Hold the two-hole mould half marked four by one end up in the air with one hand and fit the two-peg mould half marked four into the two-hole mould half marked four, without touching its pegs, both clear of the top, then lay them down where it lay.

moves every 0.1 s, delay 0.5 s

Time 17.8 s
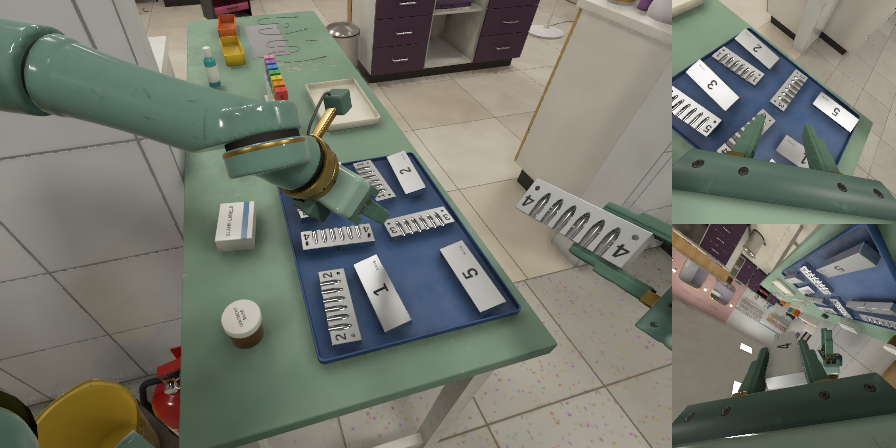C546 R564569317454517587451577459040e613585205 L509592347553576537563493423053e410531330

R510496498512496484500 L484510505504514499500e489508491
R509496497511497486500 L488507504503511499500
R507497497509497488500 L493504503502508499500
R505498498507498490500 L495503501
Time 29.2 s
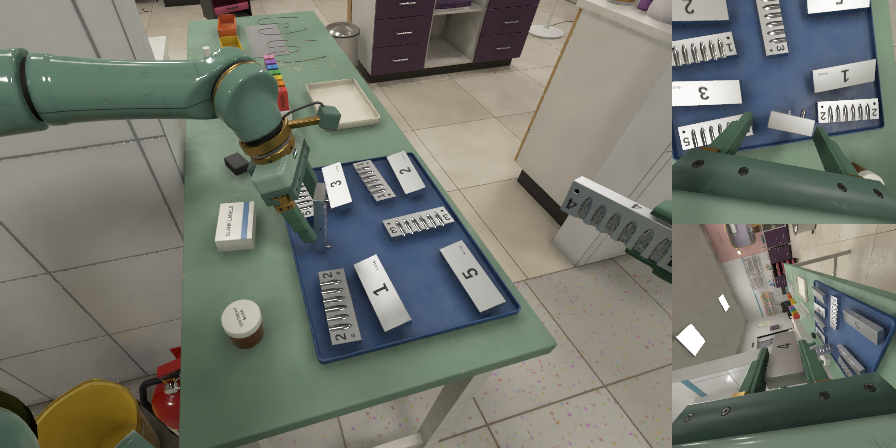C546 R574566315450508586504600493040e619576198 L491602352540592496490500401085e402541327

L497500500499500490500
L498500500500500493500
L499499500500500496500
hold
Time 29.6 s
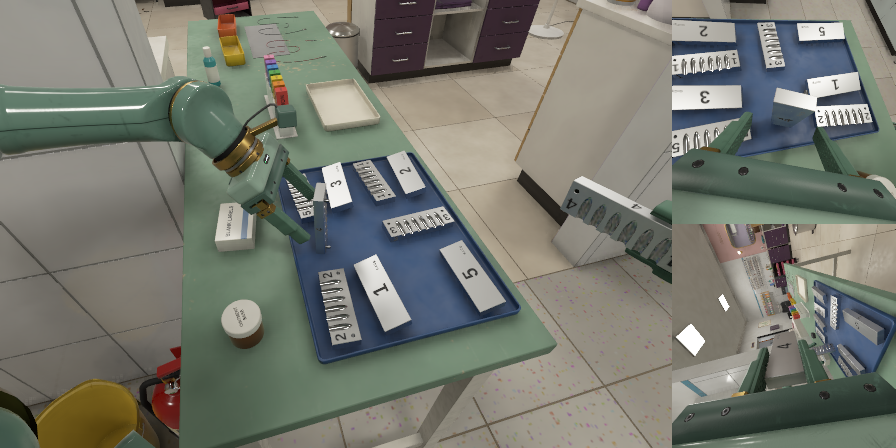C546 R574566315450508586504600493040e619576198 L489603352564577493490500401085e393544319

hold
L502501499500500500481
L504502499500500500469
L507504498499501500500
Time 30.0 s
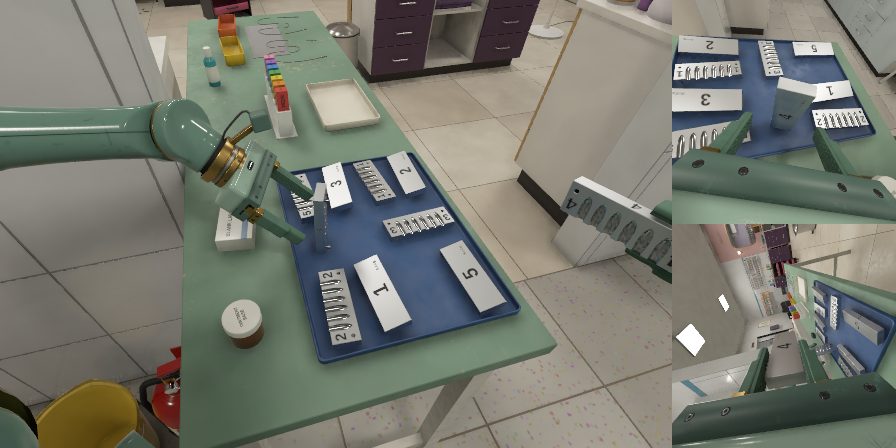C546 R574566315450508586504600492040e619576198 L488603353575565492490500401085e390546316

L508505498
L509506498
L508505498
L506504499
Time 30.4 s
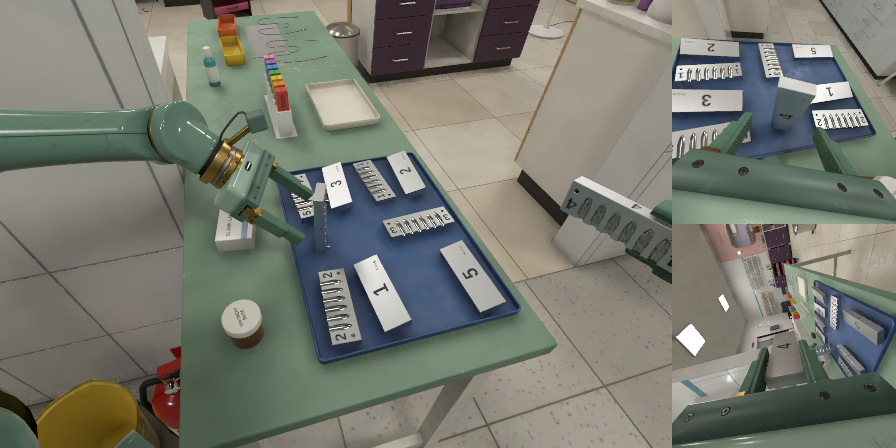C546 R574566315450508586504600493040e619576198 L488603353576564492490500401083e389546316

hold
L501501499
hold
L500500499500500500460
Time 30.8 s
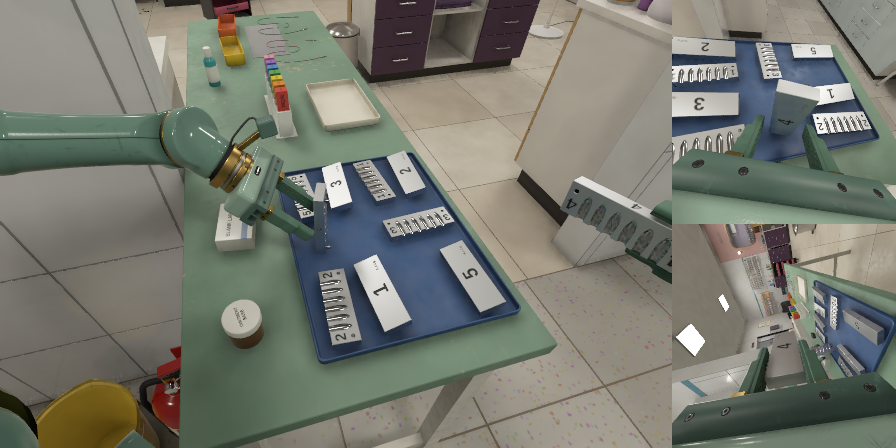C546 R574566315450508586504600492040e619576198 L491605352576564491489499401054e392547318

L500499500500500500460
L500499500500500500460
L500499500500500499490
L500499499500500499490
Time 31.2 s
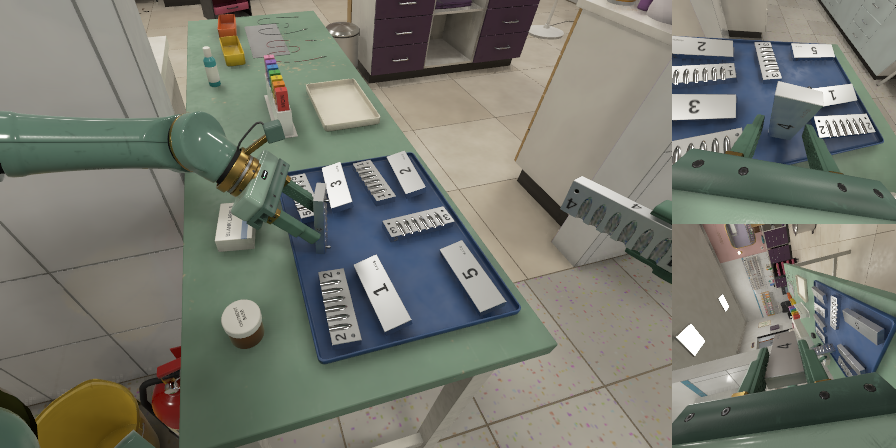C546 R574566315450508586504600493040e619576198 L493606352576564491489499401054e393548319

L500499499500500500490
hold
hold
hold
